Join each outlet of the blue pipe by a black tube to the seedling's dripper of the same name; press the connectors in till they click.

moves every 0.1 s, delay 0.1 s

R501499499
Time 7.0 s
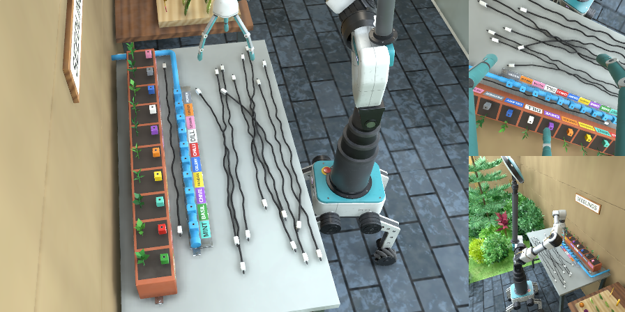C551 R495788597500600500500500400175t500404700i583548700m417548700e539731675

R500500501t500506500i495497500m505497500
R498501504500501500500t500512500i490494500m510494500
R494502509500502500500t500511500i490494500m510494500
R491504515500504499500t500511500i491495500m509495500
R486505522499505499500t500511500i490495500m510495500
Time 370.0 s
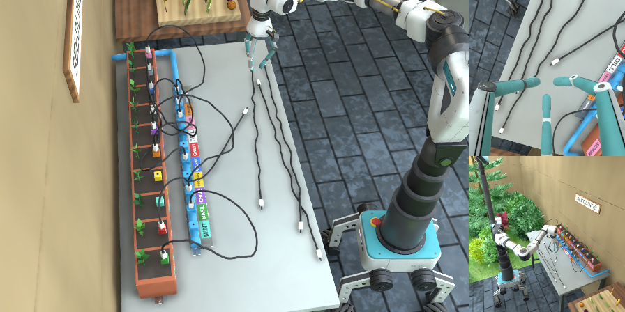C551 R520820610494600495401493492027t500480700i517510699m482510699e603770656

R515492517503508495500
R511495511503505497500
hold
R503498501501501499500
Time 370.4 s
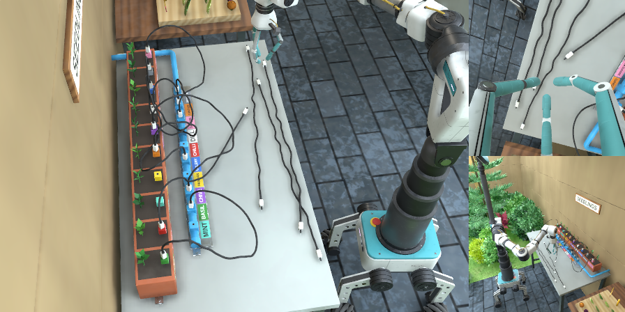C551 R526817618500600500400500503027t500480700i517510699m482510699e605769658

hold
hold
hold
hold
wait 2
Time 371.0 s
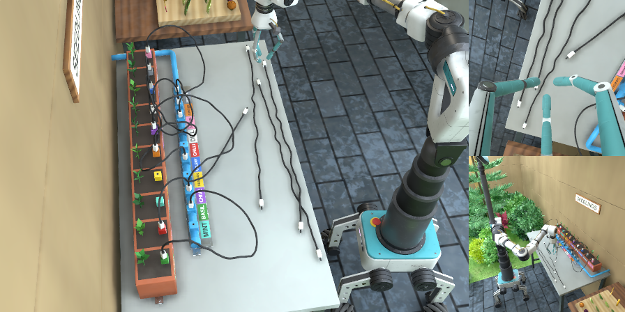C551 R526817619500600500400500504027t500480700i517510699m482510699e605768658

R500499498
hold
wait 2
R502501497500503501500
R504503495500506501500
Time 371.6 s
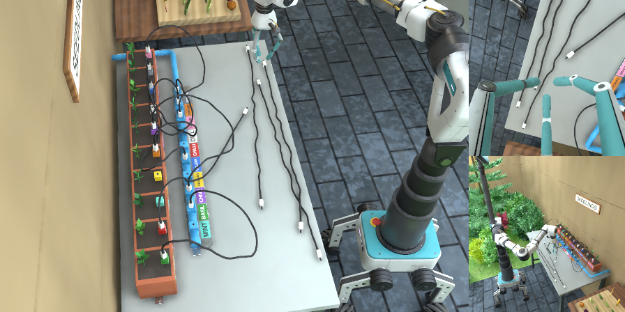C551 R526817618500600500400500504027t500480700i517510699m482510699e605768658

R506507492500511500500
R509510490500516500500
R510513488500519500500
R510514487500521500500
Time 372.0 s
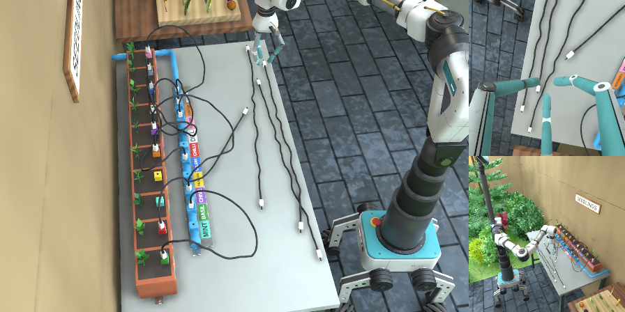C551 R527819617500600500401500512027t500480700i517510699m482510699e606770659

R509515486500521500500
R504515486500520500500
R491513486500516500500
R477510488500511500500
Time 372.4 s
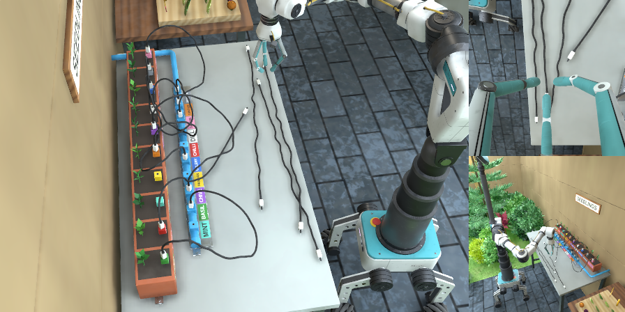C551 R530824613500600500407500537027t500480700i517510699m482510699e607772659

R462508489500506500500
R454507490
R459505492
R470503494
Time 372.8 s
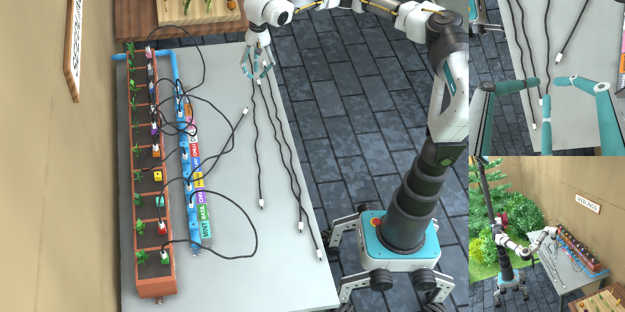C551 R519828608501600500413501549027t500480700i517510699m482510699e598774651

R484500497
hold
hold
hold
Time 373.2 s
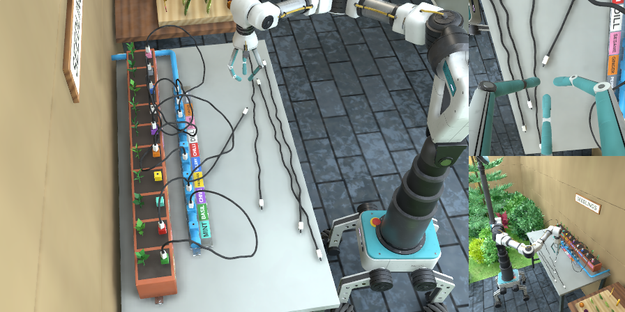C551 R510829607501600500413501549027t500480700i517510699m482510699e592775646

hold
R501506499
R501514499500498500500
R500528499500496500500
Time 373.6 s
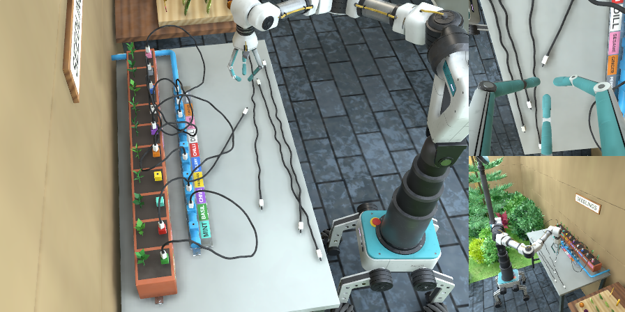C551 R510830607500600500413500549027t500480700i517510699m482510699e592775646

R500539499500494500500
R500548499500494500500
R500548500500494500500
R500539500500495501500e503513499
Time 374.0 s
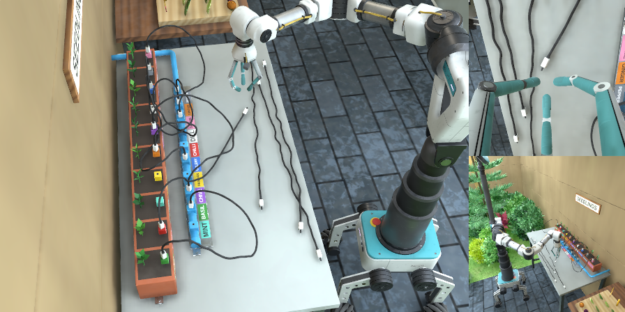C551 R510845607501600500410501543027t500480700i517510699m482510699e593780646

R501527499500496501500
R501514499
hold
hold
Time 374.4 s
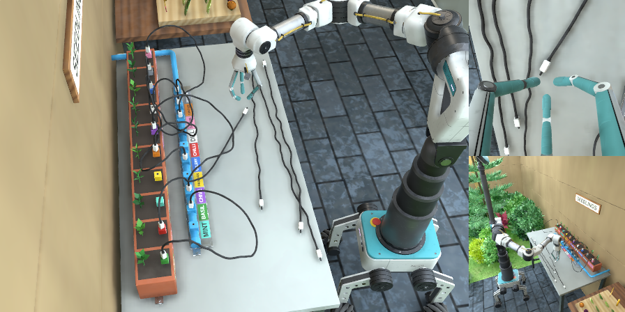C551 R510854607500600500408500539027t500480700i517510699m482510699e594784645

hold
hold
R502505495
R502512492
R503522487
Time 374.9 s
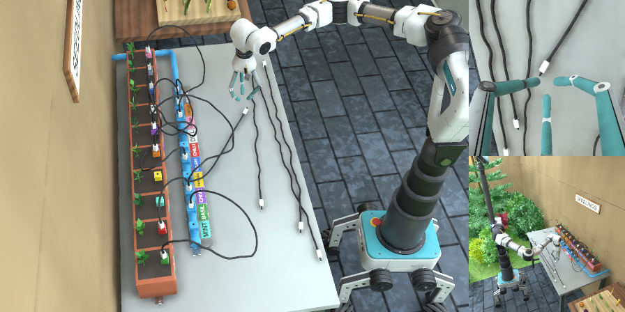C551 R510855607500600500408500539027t500480700i517510699m482510699e594784645

R503528485
R504529487
R503525492
R502518496
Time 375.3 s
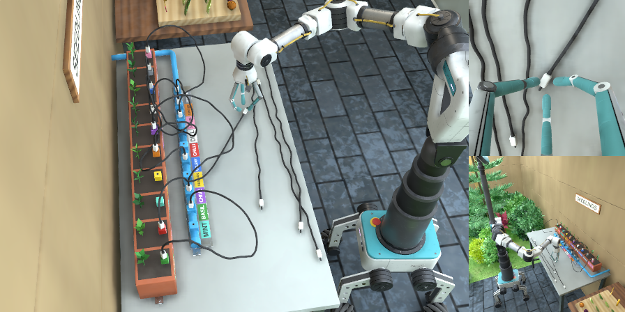C551 R511864603500600500408500539027t500480700i517510699m482510699e594789643

R501513498
R501507499
hold
hold
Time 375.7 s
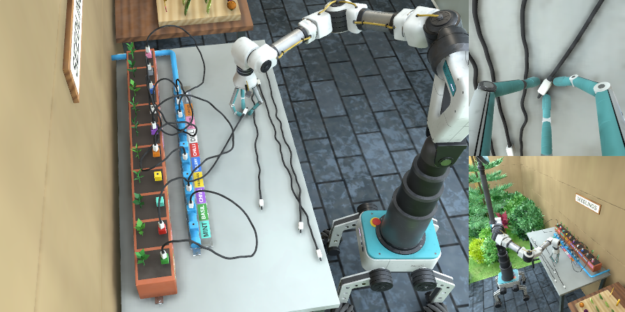C551 R511869602500600500408500539026t500480700i517510699m483509699e594791642

R501499499i501500500
R501498499m500501500
R501497500
R501496500t500503500i498499500m502499500
Rt500505500i496498500m504498500
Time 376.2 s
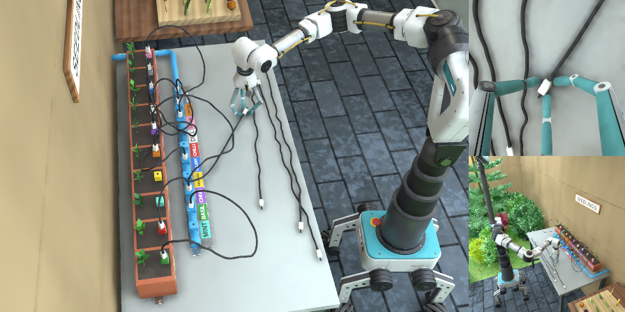C551 R511869602500600500408500539027t500480699i517510699m483510699e594791642

Rt500505500i496498500m504498500
Rt500501500i496498500m504498500
Rt500507498i492495497m508495497
Rt500520492i477486489m524485489
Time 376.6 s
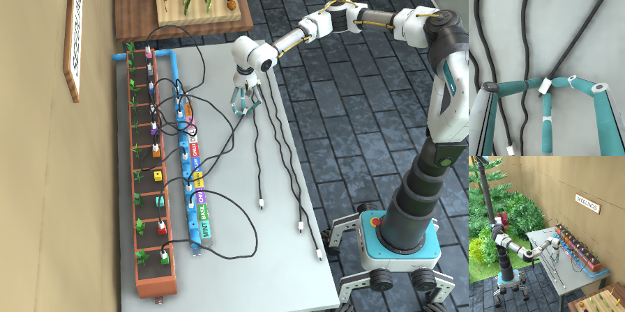C551 R511869602500600500408500539021t500484700i514509700m485509700e594791642

Rt500533485i466479480m537477479
Rt500535483i469477481m536474477
Rt500531486i478477486m525476484
Rt500522492i482483490m516480490
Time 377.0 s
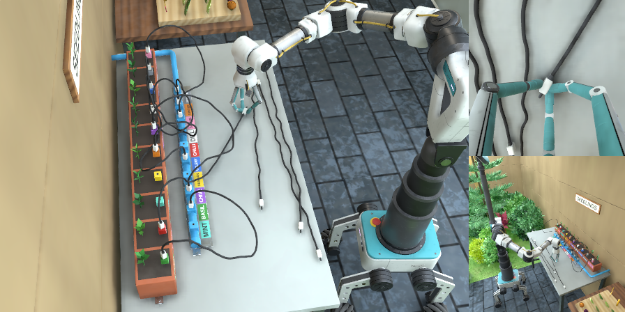C551 R511869602500600500408500539008t500488698i503508696m495508697e594791642

Rm516479490
Rt500523491
R501499499502499499500t500523491m522484488
R500500497507494497500
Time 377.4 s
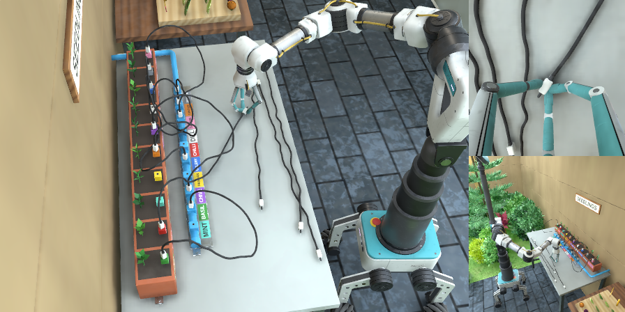C551 R511869602500600500408500539008t500487698i502508696m494507697e594791642

R500501495514486495500
R500502493519479493500
R500502493521474493500e476495471
R501502493521470492500e478495472
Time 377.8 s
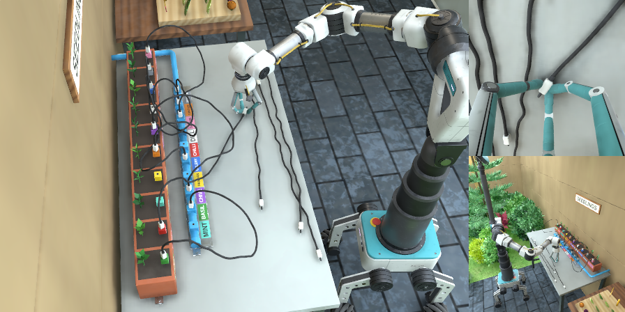C551 R511869602503599510404500529008t500487698i502508696m494508697e589790636

R502503494521467491500t500526490i479480487m526481485e481496474
R502504494521463489500t500529487i475478484m530479482e483498474
R502505494521460487500t500528488i477479485m528480483e485498476
R503504494521457484500t500522491i484483490m522483488
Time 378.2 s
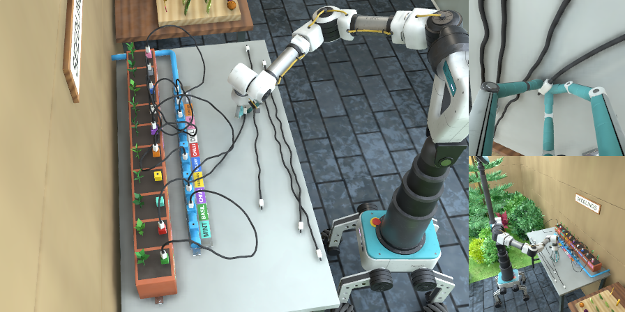C551 R511870602504592539401509488008t500487698i501508695m494508697e582789627

R504505494522455481500
R504506495524453478500t500524490i482482489m524483486
R504507495524454477500t500528488i479480487m529481483
R504504497517468483500t500531486i478478485m534479479
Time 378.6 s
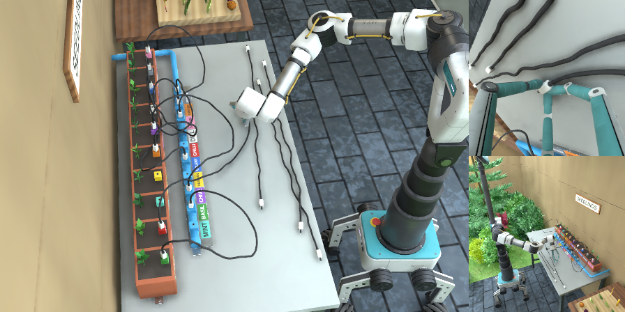C551 R511870602494578562425538445009t500487698i497508693m492506698e577788619

R504499500509484490500t500532485i483478486m540480477
R503490501t500533485i481478485m542480477e499491503
R502479501501499499500e499486506
R501469500t500530487i484480488m538482480e498482507
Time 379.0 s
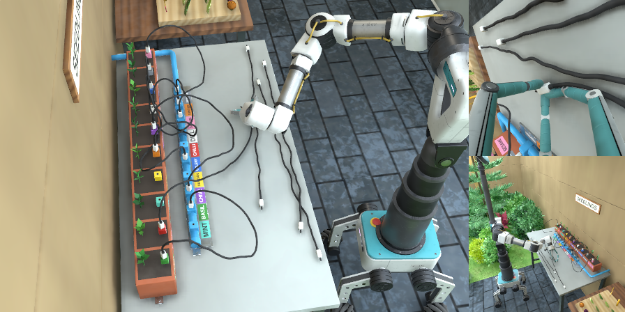C551 R511869602486570570451557434011t500487698i492506692m487504698e576787617

R501468499t500523491i492484493m530486486e498479507
R501477499e498484504
Re499491502
hold
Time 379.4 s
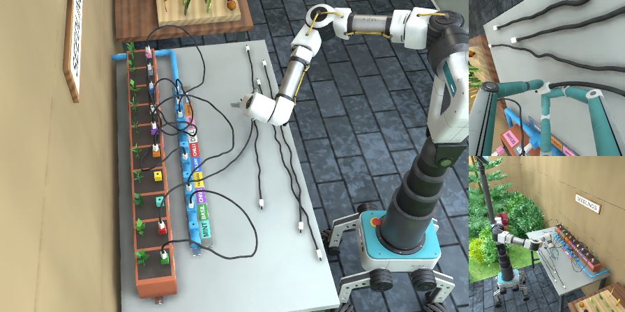C551 R511860602486570570451557434011t500487698i493507693m488504698e575780619

hold
hold
hold
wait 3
R503496494499501501500e498492499
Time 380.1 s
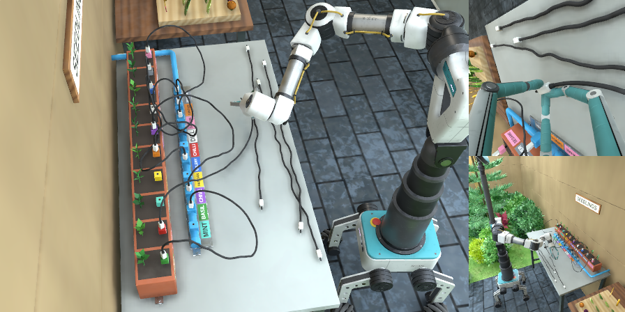C551 R511859602486569571450557434011t500487698i493507693m488504698e575779619

R506492488497502502500e496484498
R509485477493504503500e494473497
R513479468490506503500e493466495
R517473459487509504500e492463492
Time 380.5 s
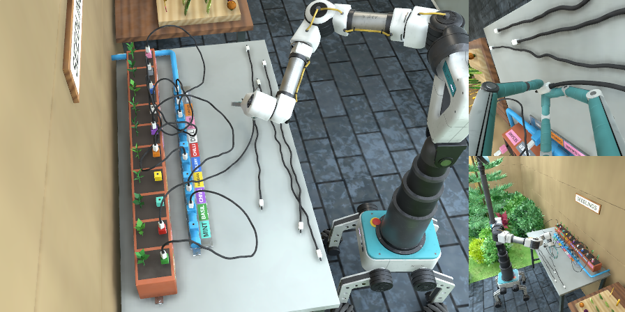C551 R512857598486572568448554434011t500487698i493507693m488504698e574775619

R520470452486511505500e494460492
R521468448485511506500e496468494
R522467447484511506500t500525490i488482491m531484485e498474496
R522467448484511506500t500524492i490483493m529486487e499472496
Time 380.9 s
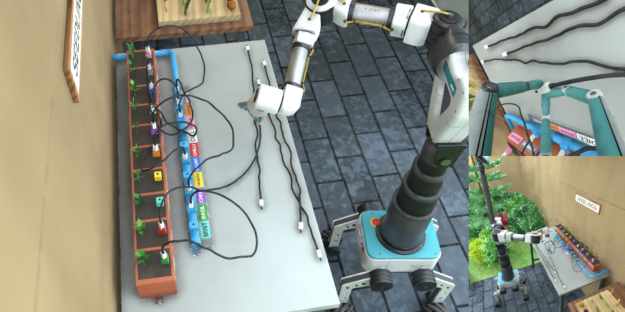C551 R518849584489580559439541432011t500487698i493507693m488504698e571761616

R521467449484512505500t500525490i489482491m531484485e499472494
R518466451484512505500t500524491i490483493m529486487e500477496
R512466454484512506500
R498465464483512506500
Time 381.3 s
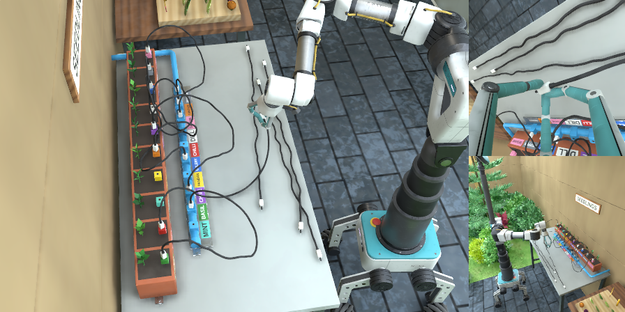C551 R526837563489590542426521436011t500487698i493507693m488505698e571752614

R484464475483512506500
R465462488482512506500
R451460497482512507500
R441459504481513508500
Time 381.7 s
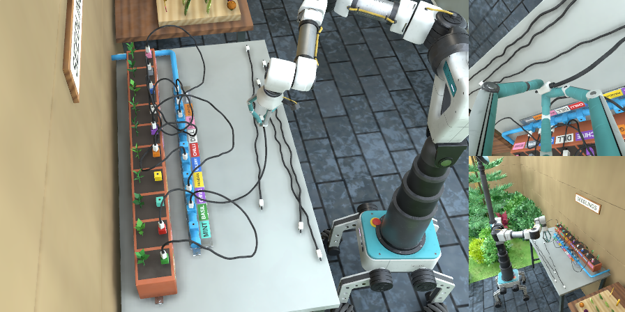C551 R521825552487596524416503445011t500487698i494507693m488505698e572748616

R438459506481513508500t500526490i488482491m531484485
R438459506481513508500t500529488i484480488m534481482
R438459506482513508500t500532485i481478485m538479478
R438459506482513508500t500534485i479477484m540478477
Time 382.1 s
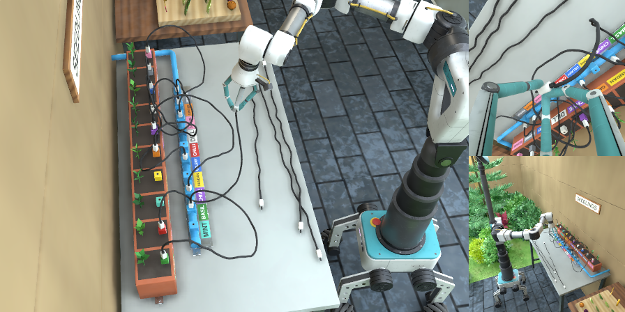C551 R499811552481598504409485461011t500487698i494507693m488505698e573747618

R438460506482513508500t500533485
R438460506482513508500
R439461506482513509500e493495477
R442465505482513509500e492495475
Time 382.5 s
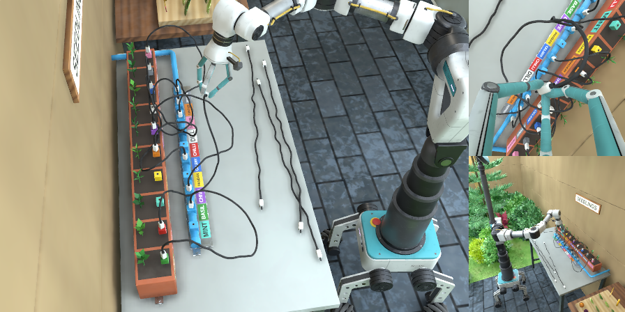C551 R479798553474596488406472479011t500488698i493507693m488504698e571746613

R447472505482513509500e493498477
R458490505482513508500e496509493
R471511505482513508500e502522514
R487535505482513508500
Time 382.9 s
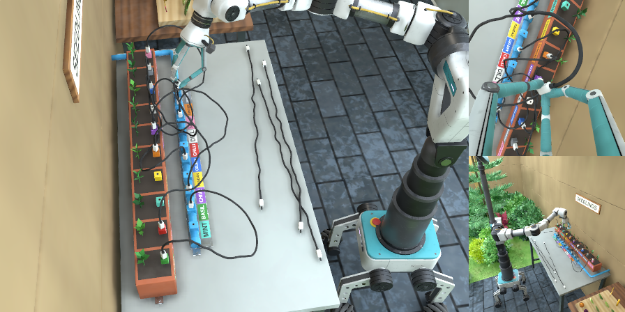C551 R456786554461587471408460504011t500488698i493507693m488504698e569745605

R500551504482513508500t500526489i487481490m532483483
R511567503482513508500t500525490i489482491m531484485
R514573502482512508500t500528488i485480489m535482482e526559550
R515573501482512508500t500532486i481478486m539479479e527557541
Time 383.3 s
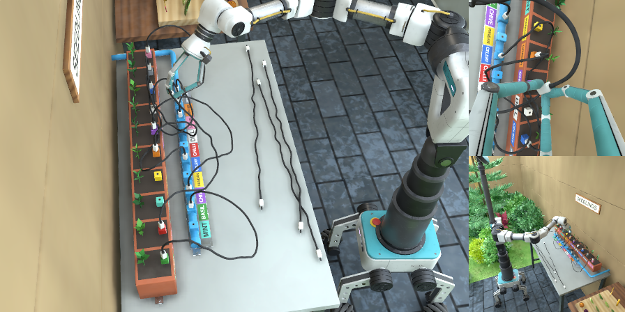C551 R452799555450578462414456525011t500487698i493507693m488505698e574760621

R514569500483511507500t500529488i485480489m535482482
R512562499484510506500t500523491i491483493m529485486
R509555498486509506500t500524491i490483493
R507547498488508505500
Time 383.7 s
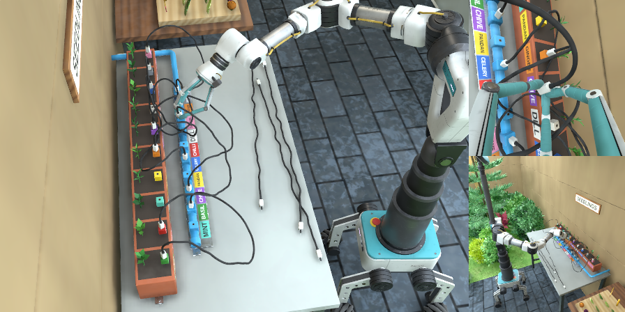C551 R455823556437564455423456546011t500488698i493507693m488505698e583780633

R505541499490507504500i490483492
R503534499492506504500m530485486
R502530499493505503500
R502522499495504503500
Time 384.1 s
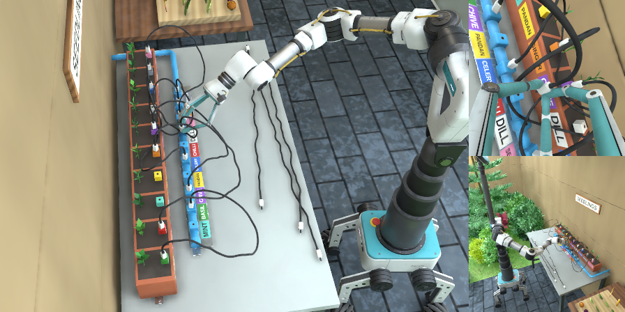C551 R457841556429553453431460560011t500487698i493507693m488505698e589795633

R502514499496503502500
R502507499
hold
hold
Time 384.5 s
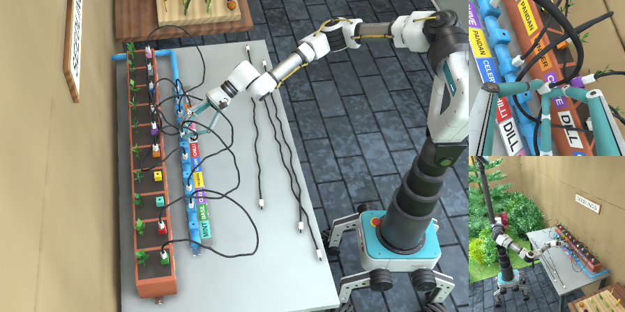C551 R457847555426549453434462565011t500487698i494507693m488505698e592803631

hold
hold
hold
hold
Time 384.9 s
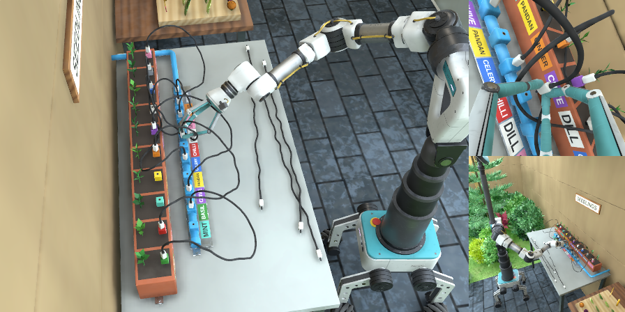C551 R457847556426549454434462565011t500487698i494507693m488505698e592803631

hold
hold
R501507499498500500500
R501513499497500500500
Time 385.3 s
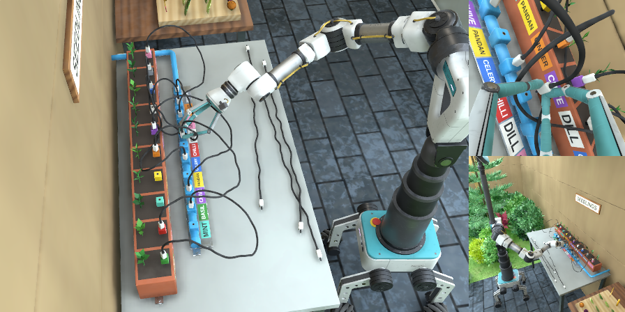C551 R457847556426549454434462565011t500487698i494507693m488505698e592803631

R502517499497500500500
R502513498
R502509498
R501507498
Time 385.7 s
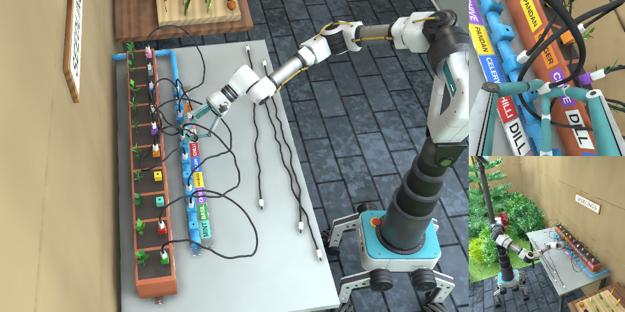C551 R457852556426547452434464566011t500487698i494507693m488505698e593806630

R501507499
R501507499e498497499
R502506500e498497500
R501507500t500528489i485480489m533482483e498498499
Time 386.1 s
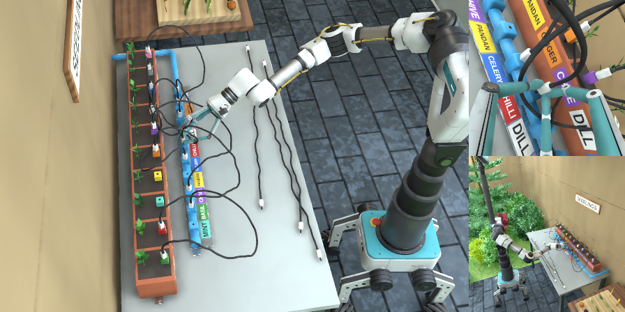C551 R457855555426547452434464566010t500488698i494508693m489505698e593807629

R501508500t500531487i481478487m537480480e499500499
Rt500534485i478476484m540478477e499501499
hold
hold
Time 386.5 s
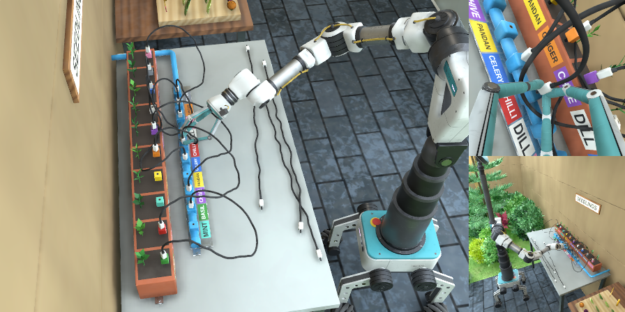C551 R457855555426546452434464566010t500488698i494508693m489506698e592806629

hold
R501508500
R501509500
R501510500
hold
